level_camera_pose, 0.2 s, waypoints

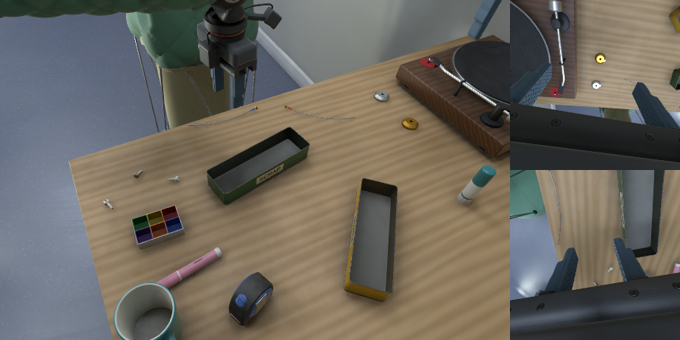R -38 428 536, -1 100 0, 62 0 -78, 50. L 442 298 576, 0 100 0, -94 0 -33, 110. Camera 576, 3 78 63, 100 -3 0
R491607384499600500562500422050 L611575394500600500406500467110

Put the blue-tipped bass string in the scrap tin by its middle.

R496609399500600500548500412050
